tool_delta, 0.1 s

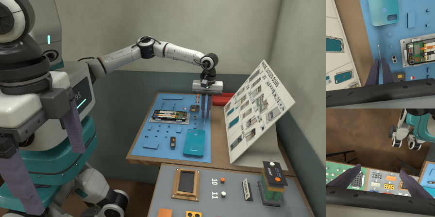R -192 283 283, 0 100 0, 14 0 99, 128. L 183 540 892, 0 100 0, -98 0 21, 10. Base. Camera 568, -2 49 87, 100 3 0

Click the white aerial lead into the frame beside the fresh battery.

R500500500 L500500500500500501500 B500500500
